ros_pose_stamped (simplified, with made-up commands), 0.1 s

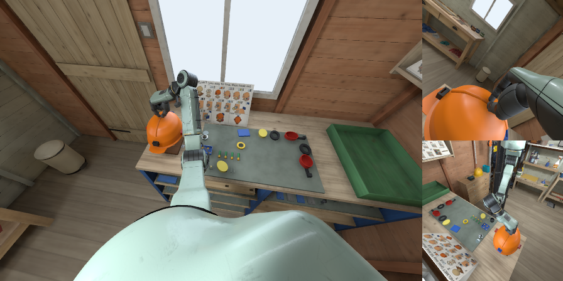R 714 -165 272, 16 14 -98, 69 69 21, 0, tips 19 50 146, 22 69 150, 8 52 85, -14 49 75. Base. Head -36 52. Camera 88 -44 780, 50 -36 -78, -59 -81 0
pose: {position: {x: 0.7139, y: -0.1651, z: 0.2723}, orientation: {x: 0.380, y: 0.919, z: 0.093, w: 0.046}}
gripper: {position: 0.0000}
thumb: {thumb_x: 0.0192, thumb_y: 0.0502, thumb_z: 0.1462}
index: {index_x: 0.0215, index_y: 0.0693, index_z: 0.1500}
middle: {middle_x: 0.0082, middle_y: 0.0518, middle_z: 0.0849}
ring: {ring_x: -0.0135, ring_y: 0.0491, ring_z: 0.0751}
base: {forward: 0.0000, left: 0.0000, turn_left: 0.000}
head: {pan: -0.626, tilt: 0.902}

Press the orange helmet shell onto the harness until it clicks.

pose: {position: {x: 0.7187, y: -0.1612, z: 0.2807}, orientation: {x: 0.380, y: 0.919, z: 0.093, w: 0.043}}
gripper: {position: 0.0005}
thumb: {thumb_x: 0.0201, thumb_y: 0.0499, thumb_z: 0.1467}
index: {index_x: 0.0223, index_y: 0.0624, index_z: 0.1479}
middle: {middle_x: 0.0082, middle_y: 0.0516, middle_z: 0.0847}
ring: {ring_x: -0.0135, ring_y: 0.0490, ring_z: 0.0751}
head: {pan: -0.623, tilt: 0.902}
